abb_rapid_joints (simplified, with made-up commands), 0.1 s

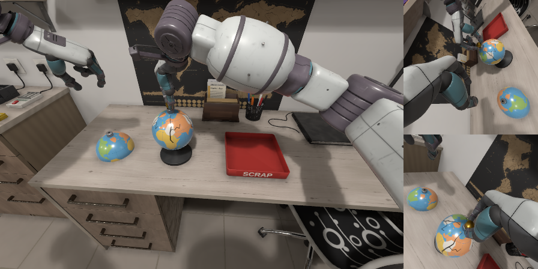R joints 118 31 -69 105 58 -90 56, 781 2 254, -1 -1 -100, 98 20 -1, 11, tips 21 35 153, 23 77 155, 9 54 86. L joints 102 46 -37 97 84 -84 -47, 819 247 321, 42 8 -90, -19 98 0, 26, tips 21 -26 153, 22 -90 154, 9 -54 93. Torso joints 315. Base. Camera 253 -15 526, 76 -14 -63, -18 -98 0
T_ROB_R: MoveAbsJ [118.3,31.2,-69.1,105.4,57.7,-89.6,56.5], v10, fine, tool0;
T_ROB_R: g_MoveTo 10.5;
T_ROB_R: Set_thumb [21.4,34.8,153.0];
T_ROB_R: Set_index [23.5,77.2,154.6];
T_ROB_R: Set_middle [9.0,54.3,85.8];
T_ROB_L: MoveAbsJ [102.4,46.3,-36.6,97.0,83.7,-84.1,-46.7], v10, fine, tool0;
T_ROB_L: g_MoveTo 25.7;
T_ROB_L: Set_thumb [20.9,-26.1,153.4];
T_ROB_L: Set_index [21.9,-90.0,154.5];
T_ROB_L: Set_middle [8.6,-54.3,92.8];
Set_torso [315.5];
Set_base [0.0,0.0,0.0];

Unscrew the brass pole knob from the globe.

T_ROB_R: MoveAbsJ [118.3,31.2,-69.1,105.4,57.7,-89.6,56.4], v10, fine, tool0;
T_ROB_R: g_MoveTo 0.0;
T_ROB_R: Set_thumb [18.0,50.3,150.0];
T_ROB_R: Set_index [27.5,63.2,150.6];
T_ROB_R: Set_middle [8.9,54.3,86.0];
T_ROB_L: g_MoveTo 25.8;
T_ROB_L: Set_thumb [21.3,-26.0,153.6];
T_ROB_L: Set_index [22.0,-89.9,154.2];
T_ROB_L: Set_middle [8.5,-54.3,93.3];
